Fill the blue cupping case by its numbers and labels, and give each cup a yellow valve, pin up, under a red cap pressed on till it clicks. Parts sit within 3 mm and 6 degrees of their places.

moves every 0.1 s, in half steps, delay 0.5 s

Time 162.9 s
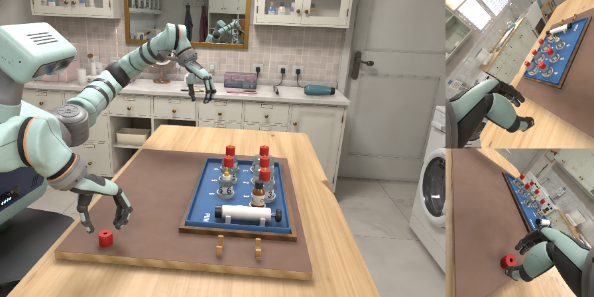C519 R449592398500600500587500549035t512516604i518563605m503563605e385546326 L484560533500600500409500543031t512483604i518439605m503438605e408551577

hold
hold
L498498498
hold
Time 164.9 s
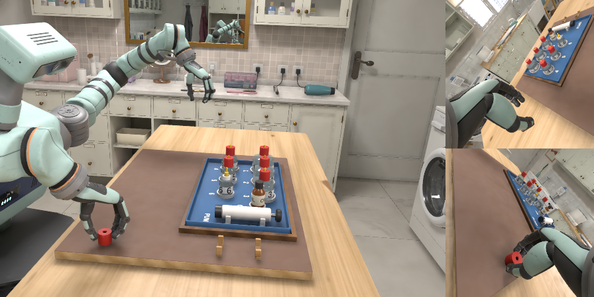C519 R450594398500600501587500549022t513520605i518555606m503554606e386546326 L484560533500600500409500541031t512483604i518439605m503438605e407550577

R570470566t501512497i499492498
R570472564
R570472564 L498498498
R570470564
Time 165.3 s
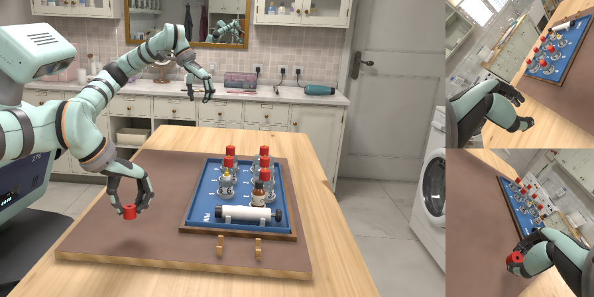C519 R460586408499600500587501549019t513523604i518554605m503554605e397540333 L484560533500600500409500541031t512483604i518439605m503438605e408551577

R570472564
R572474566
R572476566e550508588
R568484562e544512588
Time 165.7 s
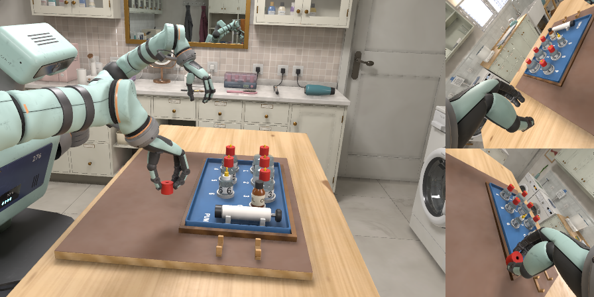C519 R478579424499600500587501550018t513523604i518554606m503554605e417535351 L484560533500600500409500541031t512483604i518439605m503438605e408551577

R564494556e540522585
R544508538
R522516520
R509510505t501509498i500493498m501497499
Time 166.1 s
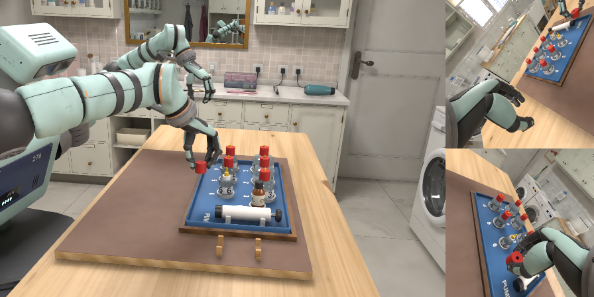C519 R495574439499600500587501550018t513523604i518554606m503554605e429535369 L484560533500600500409500541031t512483604i518439605m503438605e408551577

Rt501507498i500494498
hold
Rt501508498
Rm500498499
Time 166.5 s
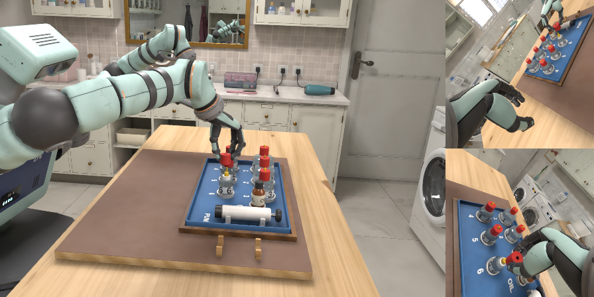C519 R505575449499600500587501550018t513523604i518554606m503554605e435538382 L484560533500600500409500541031t512483604i518439605m503438605e408551577

L498496498
R496496496
hold
R498496496
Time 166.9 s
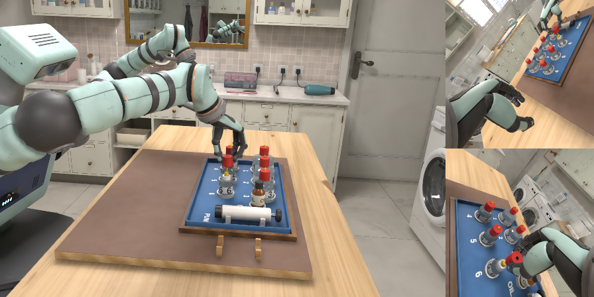C519 R505576449500600500587500549019t512522604i518554605m504554605e435539382 L484560533500600500409500541031t512483604i518439605m503438605e408551577

hold
hold
hold
R496510498510500503500
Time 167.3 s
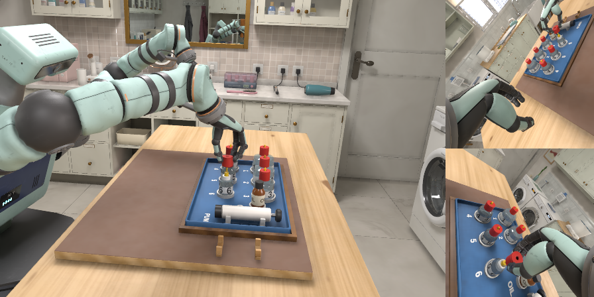C519 R505576449500600500587500549019t512522604i518554605m504554605e435539382 L484560533500600500409500541031t512483604i518439605m503438605e408551577

R496522498519500506500
R496524498515500505500
R496520498
R496514500
R496512500
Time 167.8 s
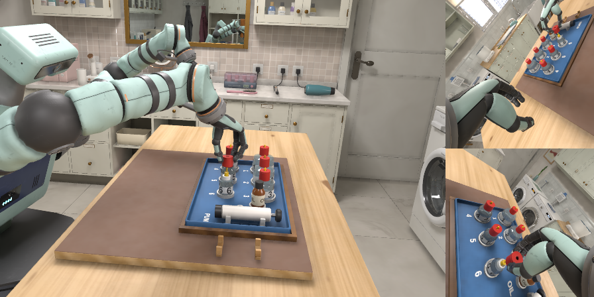C519 R505576449500600501587500549019t512522604i518554605m504554605e435539382 L484560533500600500409500541031t512483604i518439605m503438605e408551577

R498510498
R498506496
R498502496
hold
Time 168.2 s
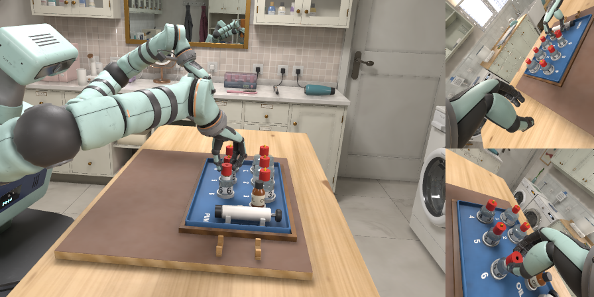C519 R505582449497600509587498549019t512522604i518554605m504554605e436543378 L484560533500600500409500541031t512483604i518439605m503438605e408551577

hold
hold
hold
Rt501504499i500498499m500499499
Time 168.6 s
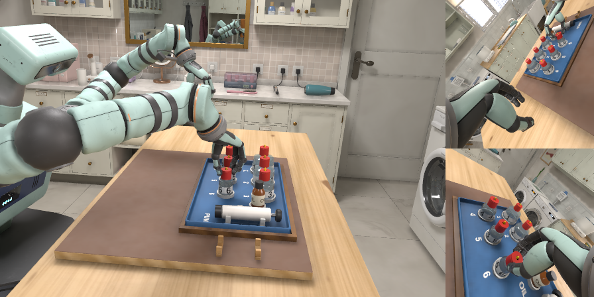C519 R505584449497600509587498549019t512522604i518554605m504554605e437544377 L484560533500600500409500541031t512483604i518439605m503438605e408551577

R496498498t499500500i500499500m500499500
Rt500499500i500501500m500501500
Rt500498500i500502500m500502500
R498496498t500498500i500502500m500503500
R498490498t500497500i500503500m500503500
R498476500t500497500i500505500m500504500
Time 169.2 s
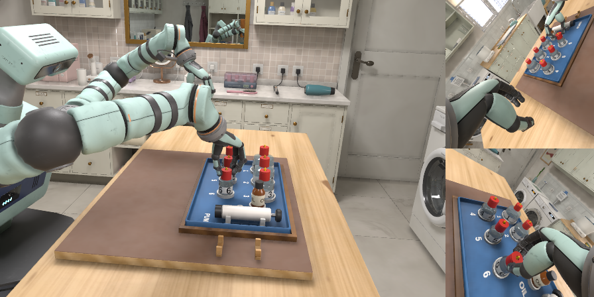C519 R505584449497600509587498549020t513522604i518554605m504554605e437544377 L484560533500600500409500541031t512483604i518439605m503438605e408551577

R494466499m500504500
R483476490
R474490484
R481502486
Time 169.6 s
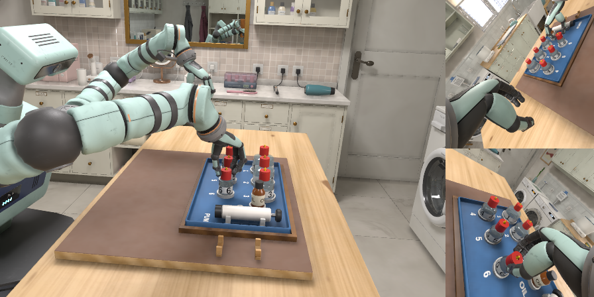C519 R505584449497600509587498549024t512520604i518556605m503557605e437544377 L484560533500600500409500541031t512483604i518439605m503438605e408551577

R489510493
R496520496
R498526498m500500501e506508503
R496526498i499500500
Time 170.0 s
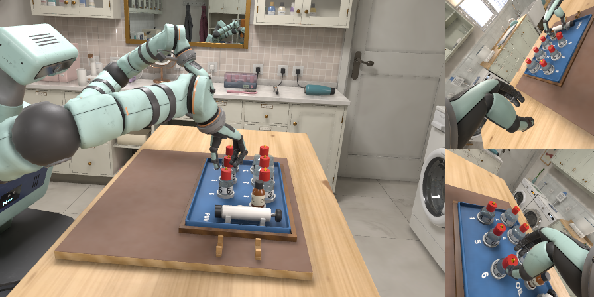C519 R503579448497600509587498549031t512517604i518561605m503561605e435542375 L484560533500600500409500541031t512483604i518439605m503438605e408551577

Rm500501502
hold
Rm500500503
R500522498t501497500i499504501m501504503
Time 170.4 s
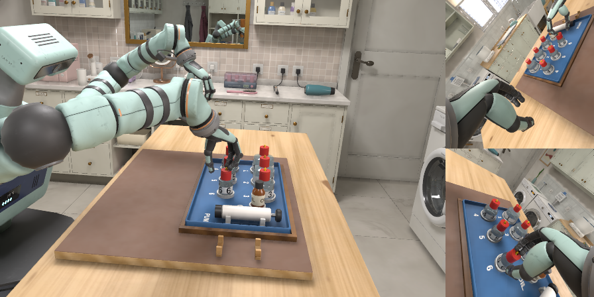C519 R502581447498599510587497549031t512517604i518561605m503561604e435542373 L484560533500600500409500541031t512483604i518439605m503438605e408551577

R498510496t501491500i499511501m501512503
R496494496t500486500i499519500m501520503
R491470493i499520499m501522502
R479446486t500493500i500508499m500518500
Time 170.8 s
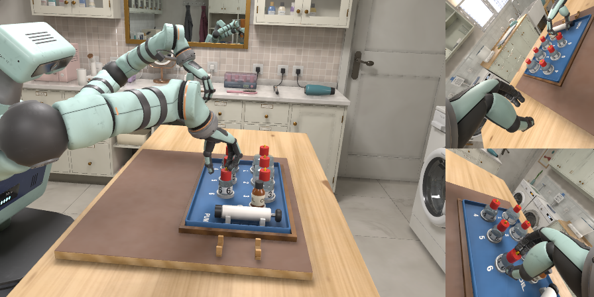C519 R501581447499599510587495549032t512517604i518561605m503561603e434541373 L483560533500600500409500541031t512483604i518439605m503438605e408550577

R457432470i501499500m500503499
R439436453m499494499
R435444446i501497501
R434450444i500498500m500495500
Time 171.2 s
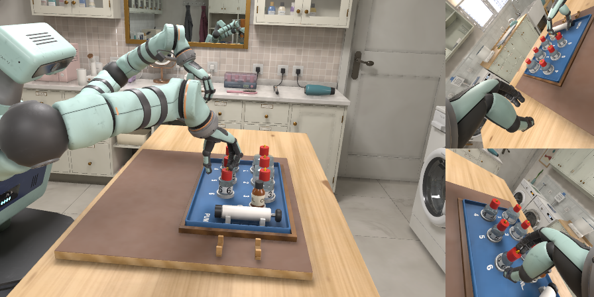C519 R501580446498600510587497549054t513507605i517574606m504573606e434540373 L484560533500600500409500541031t512483604i518439605m503438605e408551577

R434454444m500498500
R432454444
R433458446e445484453
R435462448
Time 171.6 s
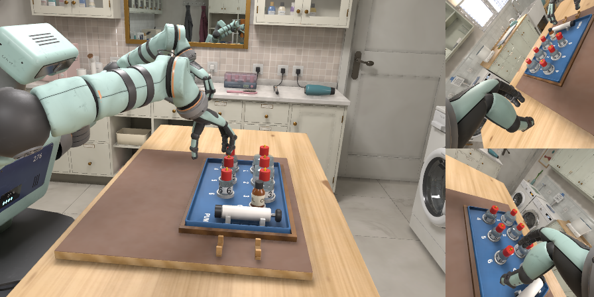C519 R492567439498600509587497549063t513503605i518577605m504579605e425534363 L484560533500600500409500541031t512483604i518439605m503438605e407551577

R450474460
R470488475
R487496487
hold
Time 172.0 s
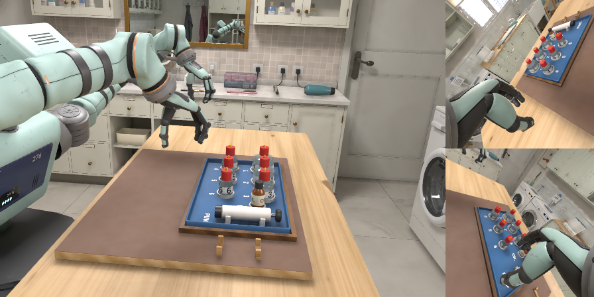C519 R478558427498600510587497549061t513503605i518575605m503576605e413530351 L484560533500600500409500541031t512483604i518439605m503438605e407550577

hold
hold
hold
hold
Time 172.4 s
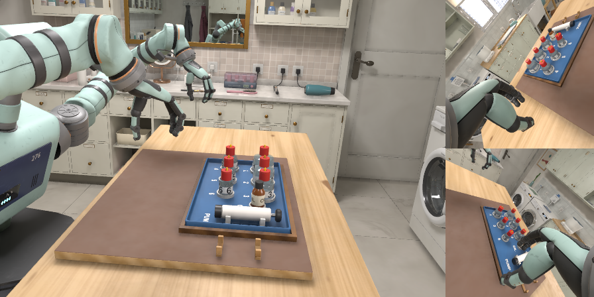C519 R469553420497600509587498549061t513503605i518575605m503576605e407529346 L484560533500600500409500541031t512483604i518439605m503438605e408550577

hold
hold
hold
hold
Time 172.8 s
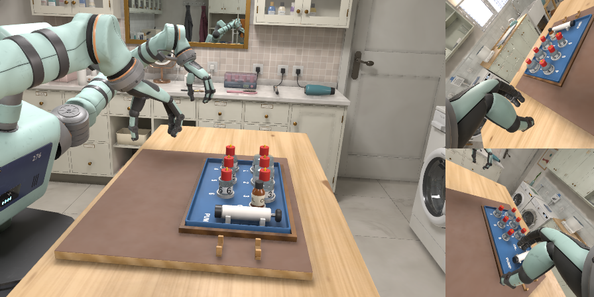C519 R469553420497600509587498549061t513503605i518575605m503576605e407529346 L484560533500600500409500541031t512483604i518439605m503438605e407550577

hold
hold
hold
hold
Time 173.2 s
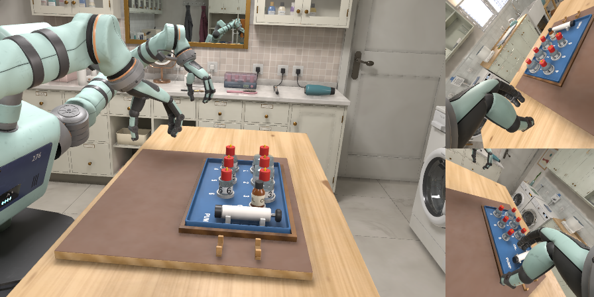C519 R469553420497600509587498549061t513503605i518575605m503576605e407529346 L484560533500600500409500541031t512483604i518439605m503438605e407550577

hold
hold
hold
hold
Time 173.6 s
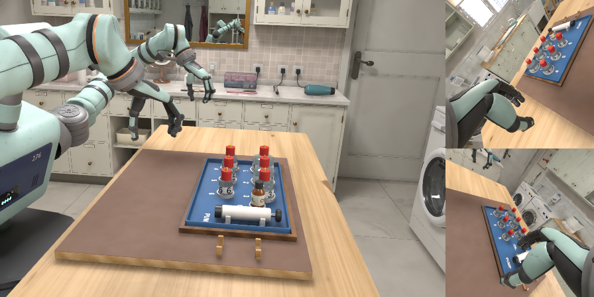C519 R469553420497600509587498549061t513503605i518575605m503576605e407529346 L484560533500600500409500541031t512483604i518439605m503438605e407550577

done
